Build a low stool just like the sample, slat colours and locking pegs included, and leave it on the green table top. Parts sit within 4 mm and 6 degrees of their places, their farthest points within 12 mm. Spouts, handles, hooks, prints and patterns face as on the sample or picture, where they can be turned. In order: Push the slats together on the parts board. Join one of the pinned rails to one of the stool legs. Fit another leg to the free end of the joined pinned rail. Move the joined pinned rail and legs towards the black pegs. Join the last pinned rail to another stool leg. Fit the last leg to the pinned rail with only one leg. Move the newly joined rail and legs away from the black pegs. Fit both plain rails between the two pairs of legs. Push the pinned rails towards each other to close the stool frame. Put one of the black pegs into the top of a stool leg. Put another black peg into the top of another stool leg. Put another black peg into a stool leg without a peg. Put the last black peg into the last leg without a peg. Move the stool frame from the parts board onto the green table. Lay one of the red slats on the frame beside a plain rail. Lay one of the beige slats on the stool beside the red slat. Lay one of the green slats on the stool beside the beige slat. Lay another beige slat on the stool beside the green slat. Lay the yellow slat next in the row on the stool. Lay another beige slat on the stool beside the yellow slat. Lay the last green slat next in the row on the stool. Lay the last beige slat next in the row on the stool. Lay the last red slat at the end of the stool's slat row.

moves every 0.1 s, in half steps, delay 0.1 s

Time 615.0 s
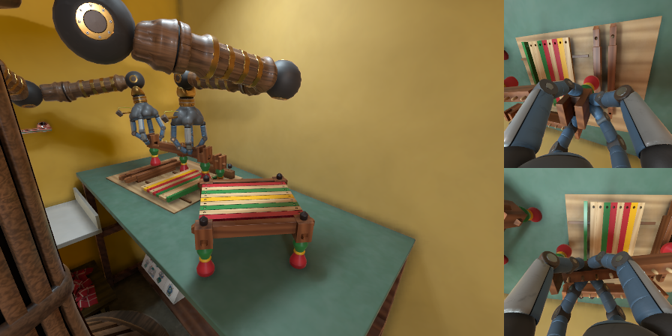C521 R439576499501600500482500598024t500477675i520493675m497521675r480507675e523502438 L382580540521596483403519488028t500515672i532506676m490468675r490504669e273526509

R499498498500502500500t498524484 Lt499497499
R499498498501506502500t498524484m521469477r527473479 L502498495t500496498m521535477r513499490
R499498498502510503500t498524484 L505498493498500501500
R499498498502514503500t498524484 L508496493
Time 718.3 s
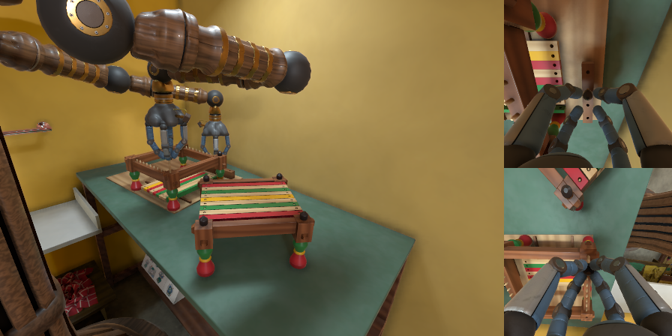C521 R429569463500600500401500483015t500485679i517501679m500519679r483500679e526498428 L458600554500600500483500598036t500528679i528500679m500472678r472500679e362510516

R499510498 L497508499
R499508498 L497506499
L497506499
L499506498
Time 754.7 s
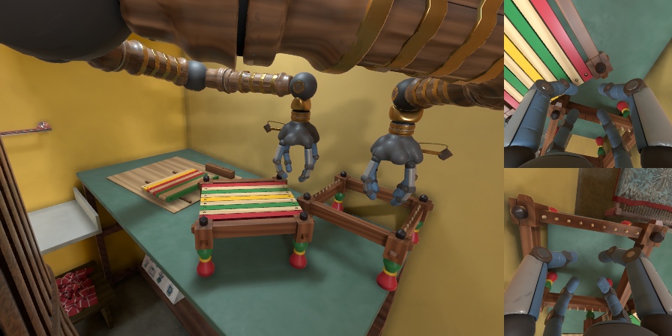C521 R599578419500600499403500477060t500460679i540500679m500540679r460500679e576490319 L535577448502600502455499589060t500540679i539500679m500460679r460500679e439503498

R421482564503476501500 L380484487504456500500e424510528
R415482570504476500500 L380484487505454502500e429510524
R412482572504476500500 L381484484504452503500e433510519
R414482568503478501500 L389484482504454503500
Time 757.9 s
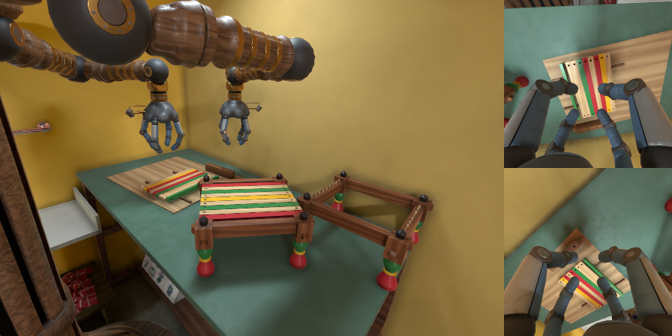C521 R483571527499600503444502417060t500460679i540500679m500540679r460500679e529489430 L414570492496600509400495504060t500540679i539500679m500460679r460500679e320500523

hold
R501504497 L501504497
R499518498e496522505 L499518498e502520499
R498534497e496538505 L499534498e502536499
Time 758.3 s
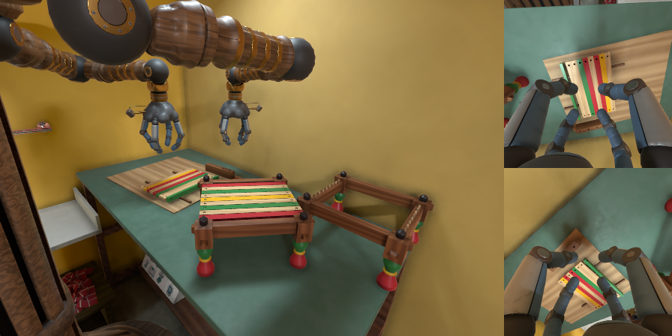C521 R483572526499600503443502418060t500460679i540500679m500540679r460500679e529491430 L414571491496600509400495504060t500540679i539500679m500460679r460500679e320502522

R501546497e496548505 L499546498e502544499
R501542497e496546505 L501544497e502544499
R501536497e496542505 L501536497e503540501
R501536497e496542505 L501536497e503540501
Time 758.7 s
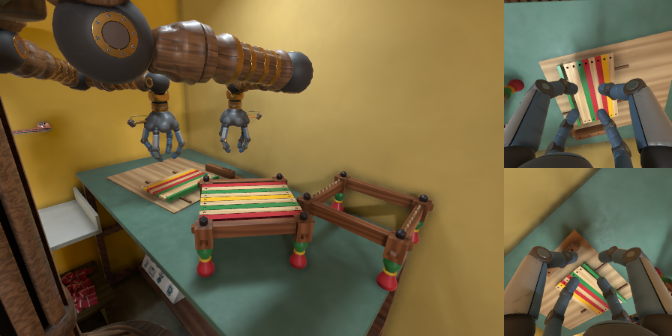C521 R483582526499600503443502418060t500460679i540500679m500540679r460500679e529500430 L414581491496600509400495504060t500540679i539500679m500460679r460500679e320512522

R500538496e496544505 L500538496e503542501
R498538497e496544505 L501538497e503542501
R501530497e496540505 L499530498e501538502
R501516497e497526504 L499516498e503522501
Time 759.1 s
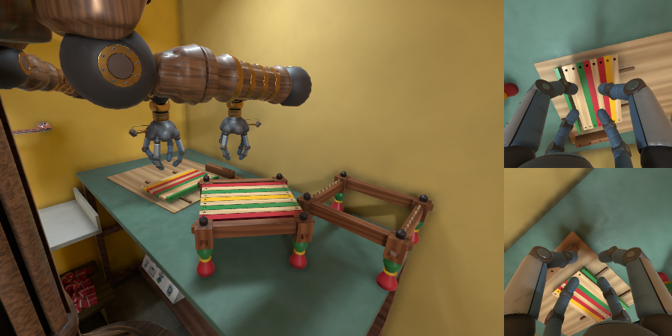C521 R483591526499600503443502418060t500460679i540500679m500540679r460500679e529509430 L414590491496600509400495504060t500540679i539500679m500460679r460500679e320521522

hold
hold
hold
L501500497
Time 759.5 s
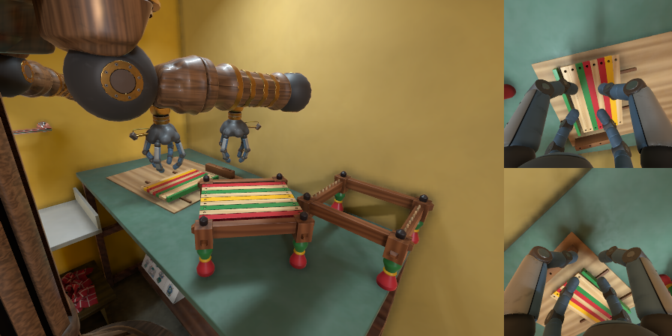C521 R483591526499600503443502418060t500460679i540500679m500540679r460500679e529510430 L414591491496600509400495504060t500540679i539500679m500460679r460500679e320521523

hold
Lt500495501i500500501m500501501r501500501
Lt500477500i496498503m500506503r507499502
Lt500454493i497497509m500503509r503498509
Lt500443482i493496508m500506508r506497509
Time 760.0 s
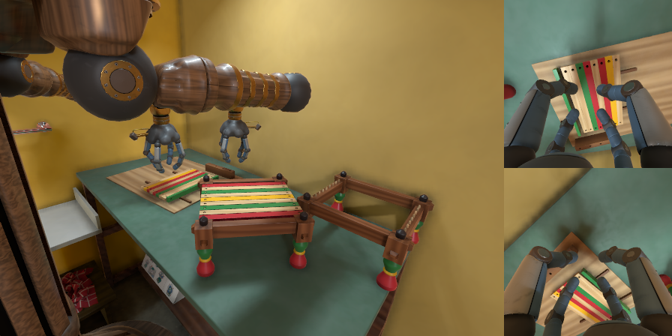C521 R483592526499600503443502418060t500460679i540500679m500540679r460500679e529510430 L414591491496600509400495504043t500525680i539499681m500462682r463499681e321521523

Lt500458482i493496505m500506505r506498505
Lr506499501
Lt500492494i495499500m500505500r505499500
Lt500498498i498500499m500502499r503500499
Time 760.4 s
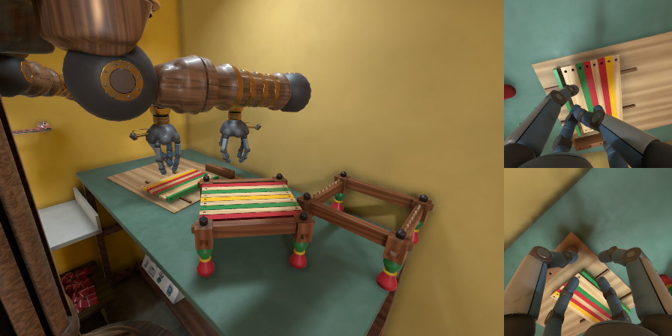C521 R483592526499600503443502418060t500460679i540500679m500540679r460500679e529510430 L414591491496600509400495504000t500475662i533495689m500467689r467497689e321521523

Lt500505504i491502489m500506490r509501489
Lt500514510i496504469m500505470r504503469
Lt500519513i503505452m500497450r498503451
Li511503461m500497456r487502458
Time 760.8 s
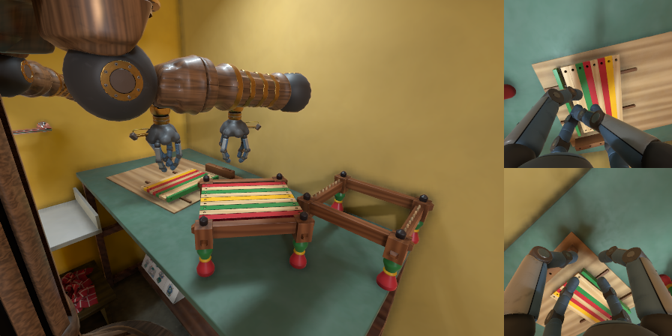C521 R483592526499600503443502418060t500460679i540500679m500540679r460500679e529510430 L414591491496600509400495504000t500478665i521498667m500468674r479499667e321521523

Li511501479m501501471
Lt500509505m500496490
Li504500496r497500497
Li502500496m500498496
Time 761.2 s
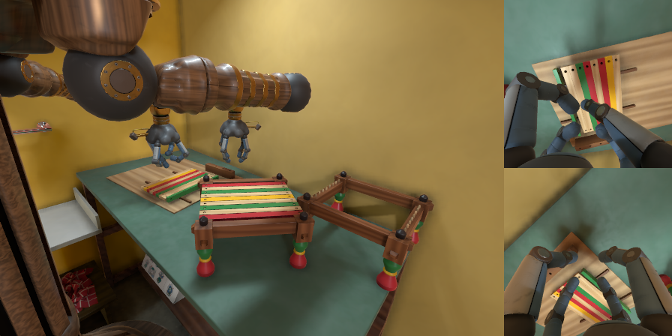C521 R483592526499600503443502418060t500460679i540500679m500540679r460500679e529510430 L414591491496600509400495504011t500497677i532500636m500467635r467500634e320521523

Rt500505501i499500501m500499502r500500501 Lm500499498
Rt500522501i493501503m500497505r506501503
Rt500546494i497503509m499494509r502502509
Rt500553485i494504508m499493508r507503509
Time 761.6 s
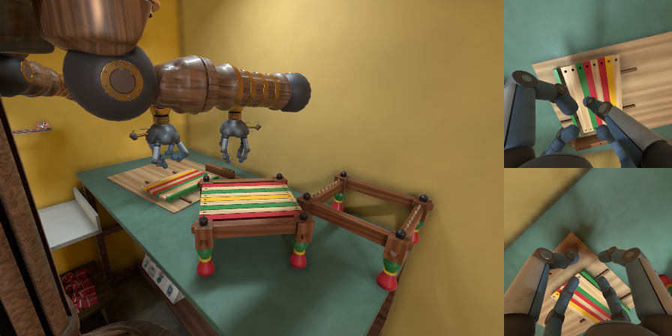C521 R483592526499600503443502418045t500475681i538501682m500539683r462501681e529510430 L414591491496600509400495504015t500500679i534500632m500466632r466500632e321521523

Rt500543481i494504505m499493505
Rt500522487
Rt500509494i495501500m500496500r505501500
Rt500500501i498500499m500497498r503500499
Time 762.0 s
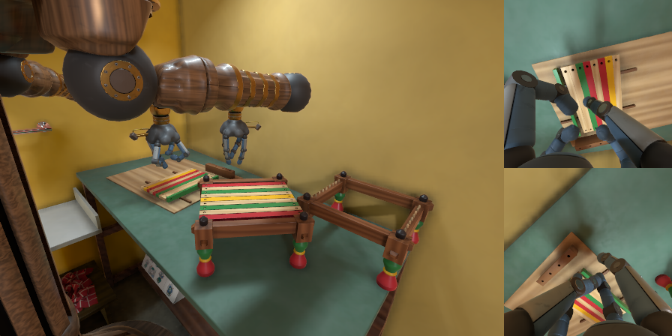C521 R483592526499600503443502418000t500524663i533505689m499534690r467503689e529510430 L414591491496600509400495504015t500500679i534500632m500466632r466500632e321521523

Rt500495504i491498489m500491489r512499488
Rt500489508i496496469m501494468r504497469
Rt500483511i501496451m501499450r498497451
Rt500478514i513497458m501504453r486498458
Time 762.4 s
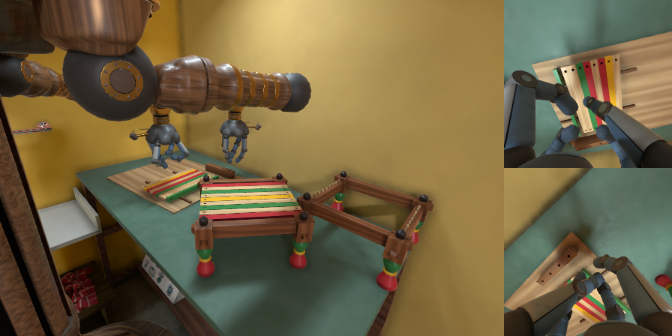C521 R483592526499600503443502418000t500523664i521502667m499532674r480501667e529510430 L414591491496600509400495504015t500500679i534500632m500466632r466500632e321521523

Rt500475516m501498468
Rt500489506m500504488
Ri503500497m500503496r496500497
Rt500499501
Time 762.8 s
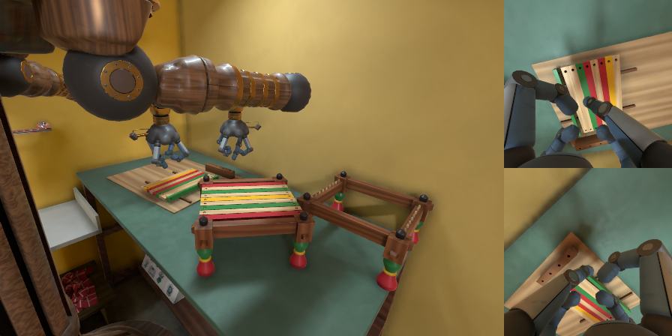C521 R483592526499600503443502418014t500500678i534500633m500534635r467500633e529510430 L414591491496600509400495504015t500500679i534500632m500466632r466500632e321521523

R492500502500498500500 L495502496500496500500
R483506510501496502500m500500499 L487506493500492500500
R463516523501492502500 L475516491503484501500
R439524539503486501500 L461526487505474502500
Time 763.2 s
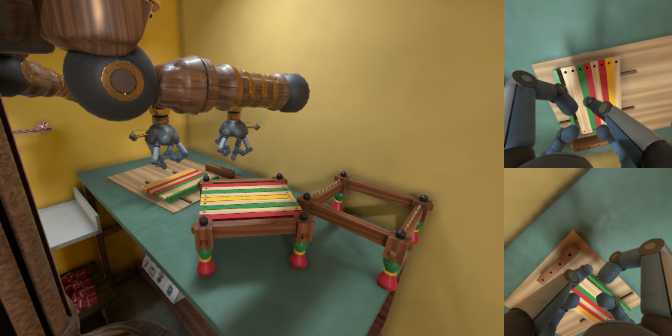C521 R481593528498600503445502416015t500500679i534500632m500534632r466500632e525512433 L412592491495600509400495499015t500500679i534500632m500466632r466500632e318523522

R417530548503482501500e431522557 L452534483504466503500
R407534554503480501500e418522562 L446538482504462503500
R400538556504478503500e409528562 L446538482505460502500
R399538554504478503500e404526558 L452538483505460502500e469502490
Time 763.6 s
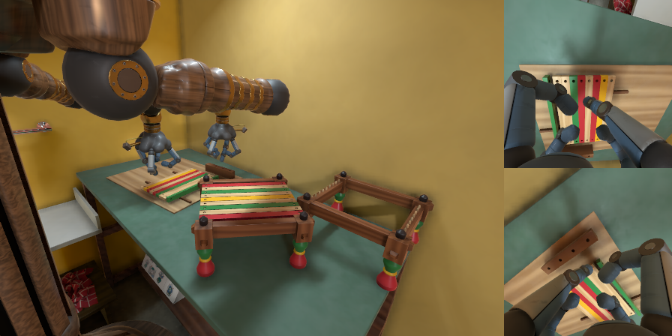C521 R462601540496600503458501409015t500500679i534500632m500534632r466500632e508517446 L401600488491599510404494472015t500500679i534500632m500466632r466500632e310530518

R405534551505480502500e405524551 L457536485504462503500e476486495
R412530544505482502500e409524542 L464532488502466503500e481502490
R432522531504486503500e425518530 L474524490501474502500
R456512520504492503500 L483514494503484501500
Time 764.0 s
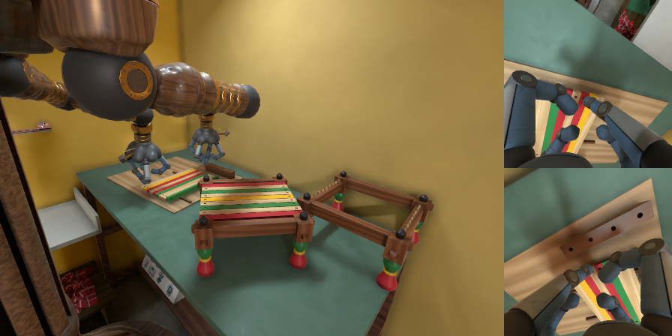C521 R441608551494600504472502404015t500500679i534500632m500534632r466500632e489521455 L392608485487599510416494447015t500500679i534500632m500466632r466500632e305530516

R480506509503496501500 L491506496501492502500
R494500501
R501498497
hold
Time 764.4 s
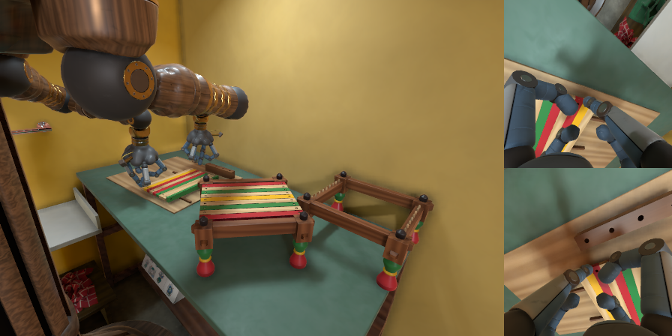C521 R437610553493600504475503403015t500500679i534500632m500534632r466500632e486522456 L390610485486599509419494442015t500500679i534500632m500466632r466500632e304531515

hold
hold
hold
R499496498
L499498498
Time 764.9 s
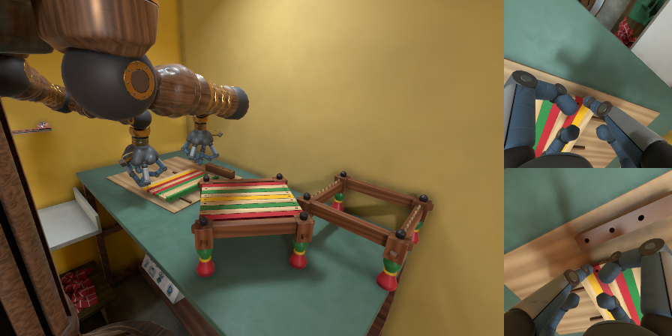C521 R437610553493600505475503403015t500500679i534500632m500534632r466500632e486522457 L390610485486599509419494442015t500500679i534500632m500466632r466500632e304531515

hold
hold
L503500496
R504508495 L503510496
R508518493501502502500 L503520496502502499500
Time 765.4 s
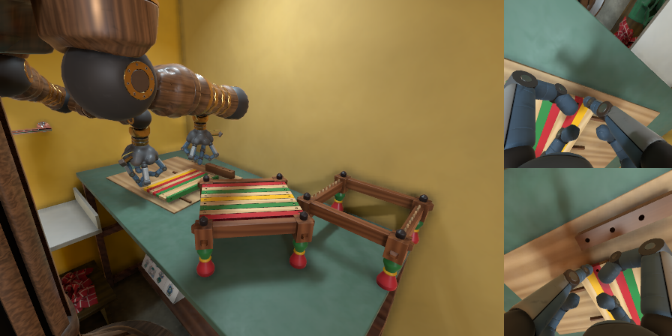C521 R437610553493600505475503403015t500500679i534500632m500534632r466500632e486522456 L390610485486599509419494442015t500500679i534500632m500466632r466500632e304532515

R509528491 L503528498
R507534492500502500500 L505534497
R505532493 L503532496
R502524495 L502524499
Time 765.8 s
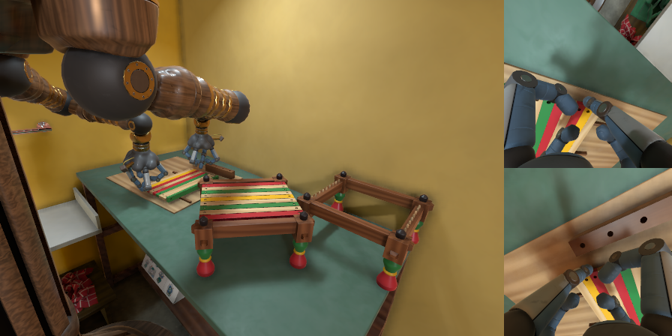C521 R438617552493600505473502404015t500500679i534500632m500534632r466500632e486527455 L391617485486599510418494443015t500500679i534500632m500466632r466500632e304536514

R498510492 L504510503
R494502490 L506502506
R493498488 L508498507
R492498486e500496500 L509498509
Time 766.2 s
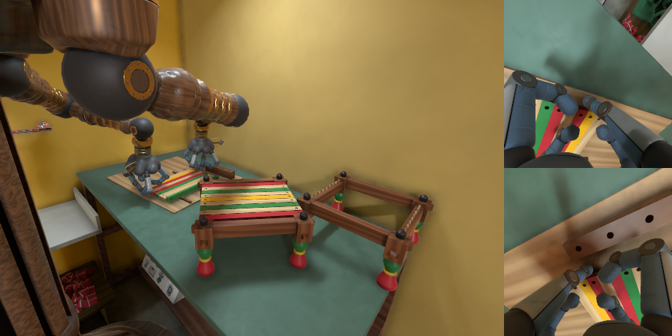C521 R437620551493600505473503404015t500500679i534500632m500534632r466500632e487528455 L391620486486599510418494443015t500500679i534500632m500466632r466500632e305536514

R495498487 L507498508
R497496490 L505496504
R496490493 L503490501
R497482495t500503498 L501482502t500497498
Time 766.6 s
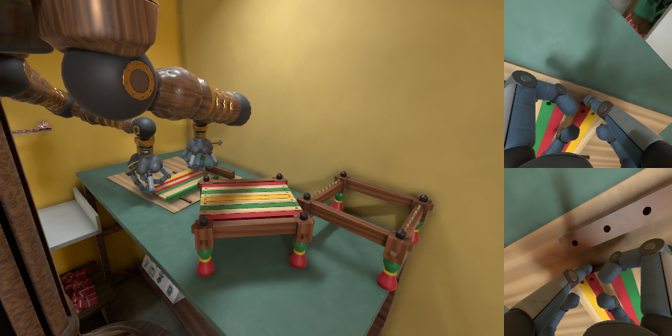C521 R437619549493600505473503404018t500497680i534500632m500534632r466500632e488526455 L393619488486599510418494443018t500503680i534500632m500466632r466500632e305536514

R498472497t500504498 L500472500t500496498
R498466497t500505497 L502468499t500495497
R497468495t500506497 L502470499t500494497
R499476494 L502478499t500494497
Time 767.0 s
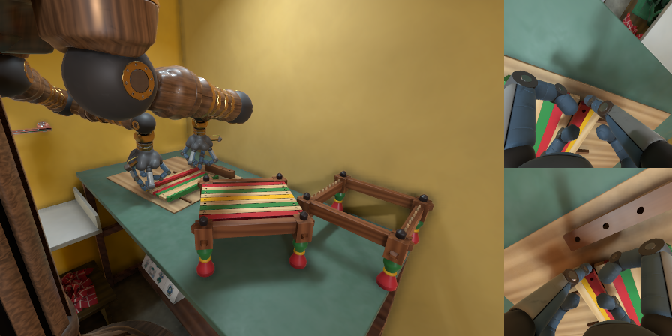C521 R436614549493600505473503404018t500497680i534500632m500534632r466500632e490524455 L393614488486599510418495443018t500503680i534500632m500466632r466500632e305533515

Rt500507496 L502488499t500493497
R498494497 Lt500493496
Rt500507496
Rt500507496 Lt500494497
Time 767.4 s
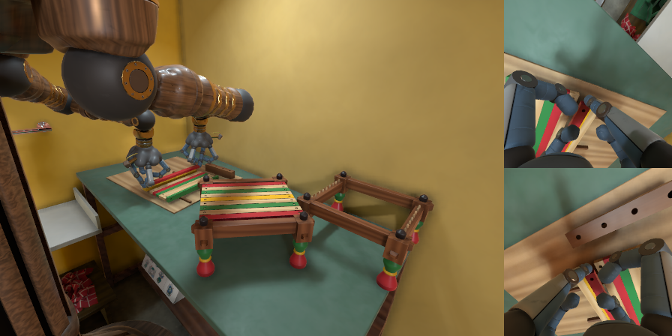C521 R437611550493600505473503404017t500498680i534500632m500534632r466500632e490523455 L392612488486599510418494443017t500502680i534500632m500466632r466500632e305533515

Lt500493496
R502494492t500508496 L506494499500502500500t500492495
R513490486500504500500 L511488496500504500500t500492495e517486509
R530480476500508500500t500508495 L522478495500508500500t500492495e528484514
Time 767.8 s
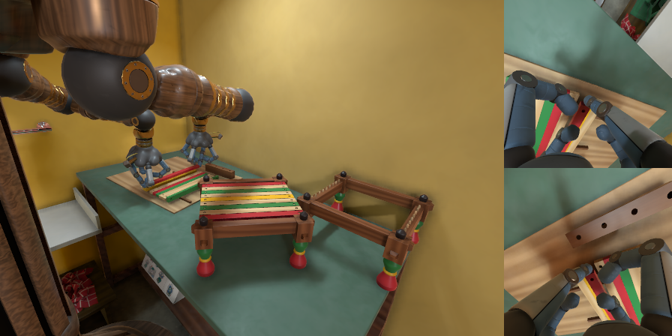C521 R437611549493600505473503404017t500498680i534500632m500534632r466500632e492523454 L393611487486599510418494444016t500501679i534500632m500466632r466500632e307531516

R554466465501510502500t500508495e560480476 L536466491502512499500
R576452455499514503500t500509495 L550454486502514499500t500491495
R587446447498518501500t500509495 L557446484503518501500e575452532
R591444442498520501500 L562444484501520502500t500491495e584426536
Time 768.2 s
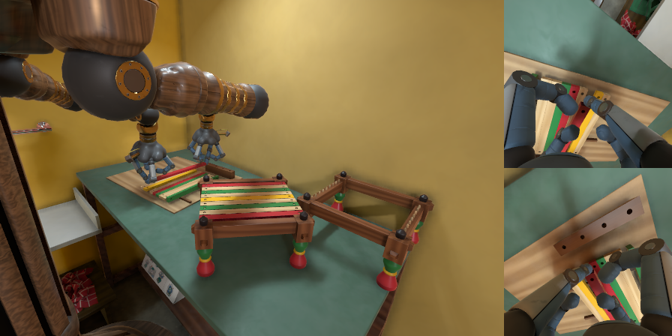C521 R451603542494600507463504407016t500499680i534500632m500534632r466500632e510517445 L401603485487599511413494452016t500501679i534500632m500466632r466500632e319525521

R591442442498520501500t500509494 L563442486500520500500e576438526
R590444440498520501500 L565444485499520498500e571462516
R589446439497520502500t500509494 L565446485501520497500t500490494e570470511
R592450435497520502500 L565450485502522499500
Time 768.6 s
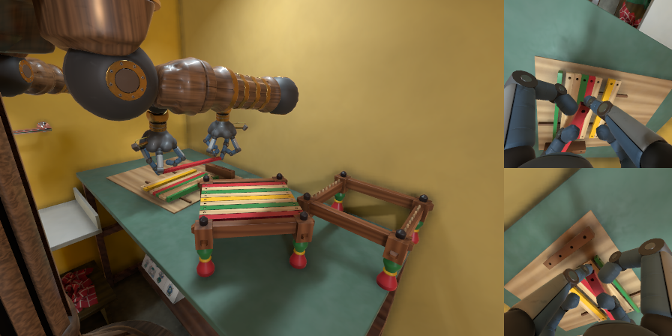C521 R473591530495600508449505414016t500499679i534500632m500534632r466500632e528511431 L414592482488599513406493466017t500502680i534500632m500466632r466500632e335515526

R592454431498520501500t500510494e564480430 L566456484502522499500
R590460427498520501500t500510494e561476425 L569460480502522499500t500490494
R588466424497522502500e556484420 L570464477500522500500t500489494
R586470420497522502500t500511494e553486415 L570470477499522498500
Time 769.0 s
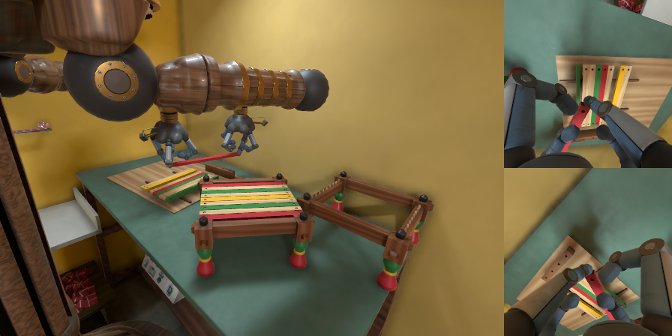C521 R494582516496600509436504424016t500499679i534500632m500534632r466500632e543506412 L428583477490598515402493482016t500501679i534500632m500466632r466500632e352509526

R584476417498522501500 L569476475501524497500t500489493
R582480413497522499500 L568480474501524497500e570484491
R581484411498522501500 L570484473501524497500t500489493
R578490411498524501500t500512493e534496405 L570490473501524497500t500489493
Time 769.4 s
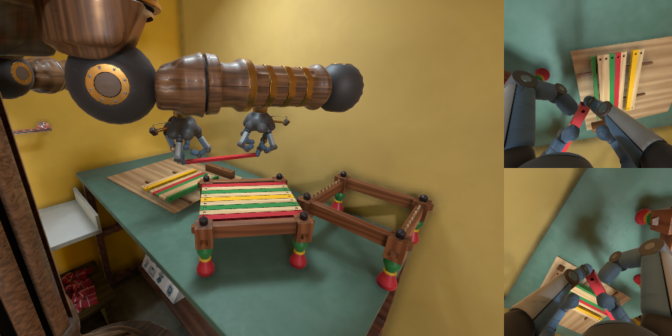C521 R514577498498600509423505436016t500499679i534500632m500534632r466500632e553504390 L443578472493598516400493500016t500501679i534500632m500466632r466500632e368506524

R576494410497524502500e527494405 L571494472501524497500t500488493
R573494409497524502500e523498405 L573494471501524497500
R572496407498524501500e518502401 L573496471501524497500
R571496405498524501500e513500404 L576496472501524497500
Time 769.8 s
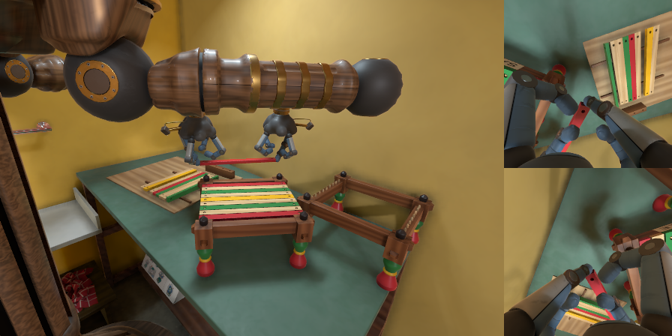C521 R533576478499600509412504452016t500499680i534500632m500534632r466500632e559502367 L458577465496598517402493518016t500501679i534500632m500466632r466500632e383505520

R571496405498524501500t500513492e508500404 L577494471501524497500t500488492
R569496406498524501500e504500404 L580494471501526497500t500487492
R568494405498524501500e498500405 L582494470500526496500
R566494406498524501500e493500405 L584494469500526496500
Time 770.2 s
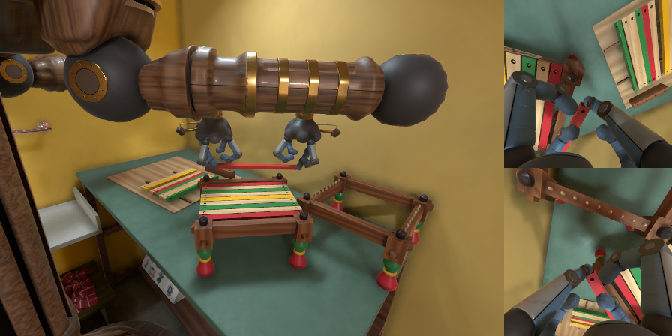C521 R551576457501600509405504469016t500499679i534500632m500534632r466500632e559502344 L475577459499598518407492536016t500501679i534500632m500466632r466500632e398504513

R566494404498524501500t500513492e489502415 L585494468501526497500
R566494404498524501500e486502416 L590494468500526496500
R566496404501526502500t500513491e481500421 L592494467498526497500t500487492
R564496405501526502500e479500420 L593494466498526497500
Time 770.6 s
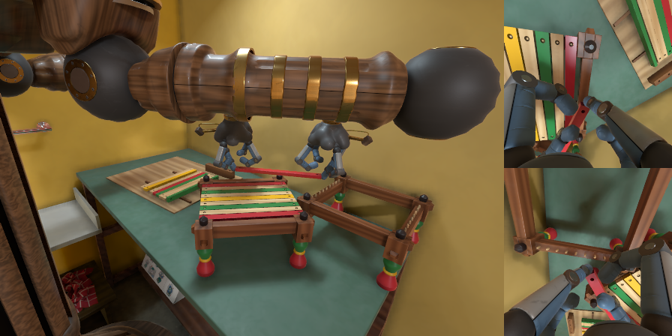C521 R568575436503600509401504488016t500499679i534500632m500534632r466500632e556501323 L494576453502599517416493553016t500501679i534500632m500466632r466500632e412503504

R563494403500526500500e477500430 L597494464500528496500t500486491
R561494404498526501500e475502431 L599494461500528496500
R561494404498526501500t500513492e475502438 L603492459500528496500
R561494404500526500500e474500441 L607492458500528496500
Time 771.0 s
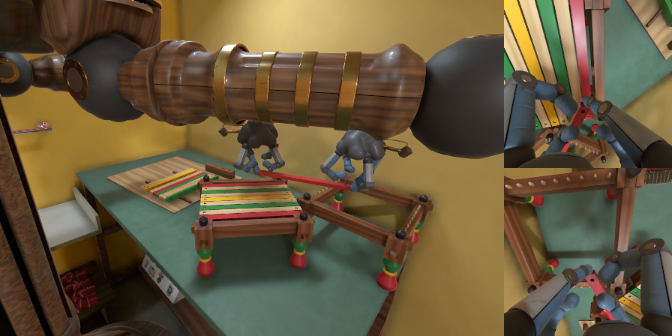C521 R584575414504600508400503508015t500499679i534500632m500534632r466500632e550501306 L515576446505599516428492569016t500501679i534500632m500466632r466500632e426502491

R560494402500528500500e473500447 L609494457500528496500e566520417
R560494402500528500500e473498451 L610494455500530496500e566522408
R558494406500528500500e478502460 L612496454500530496500t500486491e568508396
R547506421500524500500e482508471 L597504457501524493500e561504400
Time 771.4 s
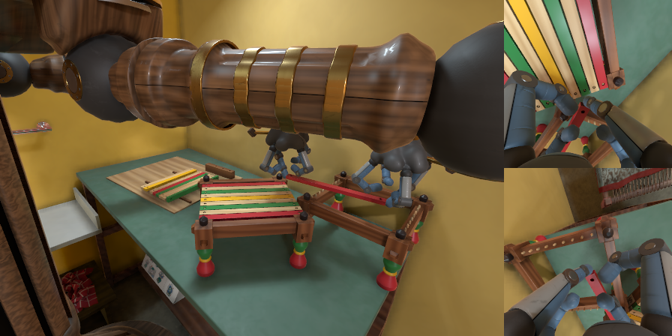C521 R599574391506600507404504529015t500500679i534500632m500534632r466500632e543500294 L538575438508599514445493583015t500500679i534500632m500466632r466500632e441505471

R529532449500516500500e492524486 L566532466501516493500e539518426
R512544477500508500500 L534546479500510496500
R498540497 L513540490
R491526505 L504524491
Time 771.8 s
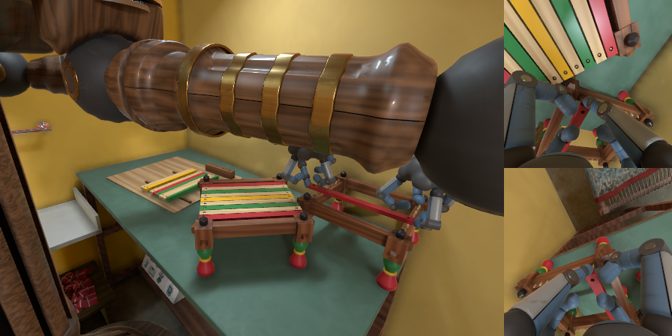C521 R606582380506600506408503540015t500500678i534500632m500534632r466500632e541505291 L551583433509599513454492588015t500500679i534500632m500466632r466500632e446509461

R490510506t500513492 L500510491
hold
hold
hold
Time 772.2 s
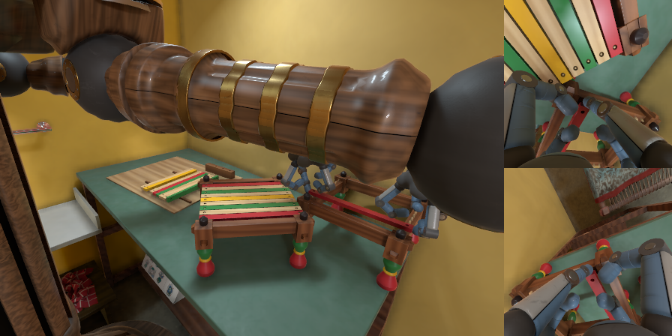C521 R606584380507600506408504540015t500500679i534500632m500534632r466500632e541506291 L551585433511599514454493588015t500500679i534500632m500466632r466500632e445510462

R489506509 L497500490
R485512511 L492502490
R488512511 L493504492
R491510509 L501506493
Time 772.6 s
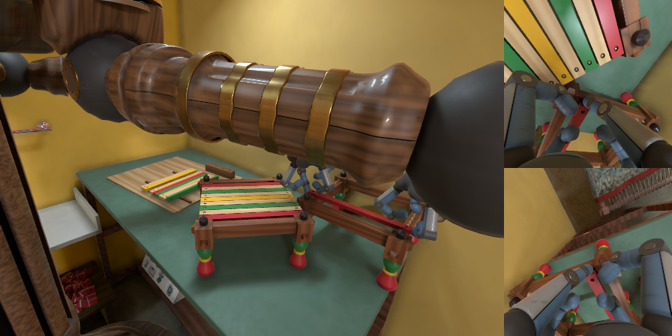C521 R606586380507600506408504540015t500500679i534500632m500534632r466500632e541508291 L550586433511598514454493588015t500500679i534500632m500466632r466500632e445510463

R492508507e504506507 L502508492499502498500t500487492
R492508507t500513492e504506507 L501506490
Re504508507 L500502488
hold
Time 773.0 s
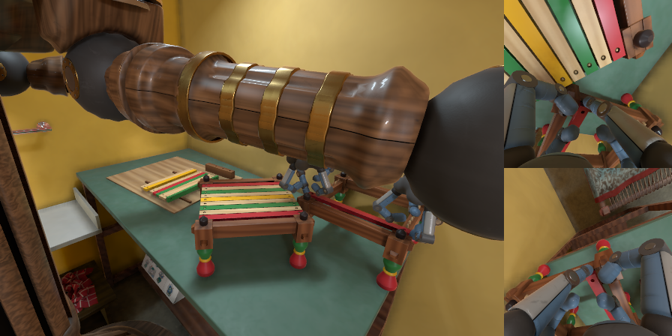C521 R606588381507600506408504540014t500501678i534500632m500534632r466500632e541508291 L550588433511598514454493588015t500500679i534500632m500466632r466500632e445511463

hold
hold
R492502507t500512493 L500500491
R497504502 L497502495
